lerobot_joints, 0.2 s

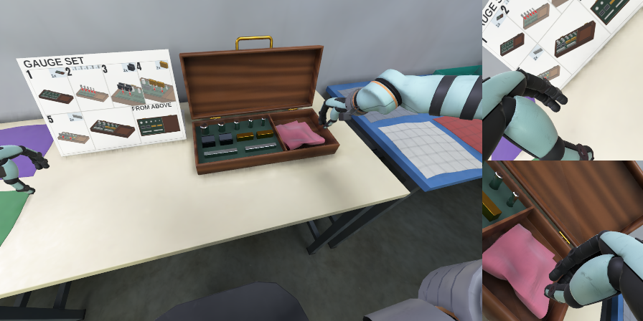R joints 97 96 -104 107 -116 38 -148, 531 -408 135, 7 1 -100, 100 5 7, 4, tips 13 31 105, 18 47 105, 4 48 105. L joints 89 99 -88 121 83 -56 70, 485 347 154, 0 0 -100, -100 0 0, 56, tips 13 -5 104, 18 -73 105, 4 -74 105. Torso joints 238. Base. Head -14 43. Camera 141 -28 518, 61 -18 -77, -25 -97 3
{"right_j1.pos": 97.4, "right_j2.pos": 96.5, "right_j3.pos": -104.5, "right_j4.pos": 106.8, "right_j5.pos": -115.9, "right_j6.pos": 37.9, "right_j7.pos": -148.5, "right_grip.pos": 5, "right_thumb_x.pos": 12.8, "right_thumb_y.pos": 30.9, "right_thumb_z.pos": 104.7, "right_index_x.pos": 17.6, "right_index_y.pos": 47.3, "right_index_z.pos": 104.9, "right_middle_x.pos": 3.6, "right_middle_y.pos": 47.7, "right_middle_z.pos": 105.4, "left_j1.pos": 88.9, "left_j2.pos": 99.1, "left_j3.pos": -88.3, "left_j4.pos": 120.9, "left_j5.pos": 83.0, "left_j6.pos": -55.9, "left_j7.pos": 69.6, "left_grip.pos": 69, "left_thumb_x.pos": 12.8, "left_thumb_y.pos": -5.3, "left_thumb_z.pos": 104.1, "left_index_x.pos": 17.8, "left_index_y.pos": -73.4, "left_index_z.pos": 105.1, "left_middle_x.pos": 3.5, "left_middle_y.pos": -73.6, "left_middle_z.pos": 105.3, "t1.pos": 237.9, "forward.pos": 0.0, "left.pos": 0.0, "turn_left.pos": 0.0, "pan.pos": -14.4, "tilt.pos": 43.0}

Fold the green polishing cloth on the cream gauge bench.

{"right_j1.pos": 97.4, "right_j2.pos": 96.4, "right_j3.pos": -104.4, "right_j4.pos": 106.8, "right_j5.pos": -116.0, "right_j6.pos": 38.0, "right_j7.pos": -148.4, "right_grip.pos": 5, "right_thumb_x.pos": 13.0, "right_thumb_y.pos": 30.9, "right_thumb_z.pos": 104.0, "right_index_x.pos": 17.5, "right_index_y.pos": 47.5, "right_index_z.pos": 104.9, "right_middle_x.pos": 3.7, "right_middle_y.pos": 47.5, "right_middle_z.pos": 105.9, "left_j1.pos": 88.8, "left_j2.pos": 99.2, "left_j3.pos": -88.3, "left_j4.pos": 120.8, "left_j5.pos": 83.0, "left_j6.pos": -55.7, "left_j7.pos": 69.5, "left_grip.pos": 69, "left_thumb_x.pos": 12.9, "left_thumb_y.pos": -5.2, "left_thumb_z.pos": 104.1, "left_index_x.pos": 17.8, "left_index_y.pos": -73.6, "left_index_z.pos": 105.1, "left_middle_x.pos": 3.6, "left_middle_y.pos": -73.8, "left_middle_z.pos": 105.3, "t1.pos": 237.9, "forward.pos": 1.0, "left.pos": 39.3, "turn_left.pos": 0.0, "pan.pos": -14.2, "tilt.pos": 43.1}
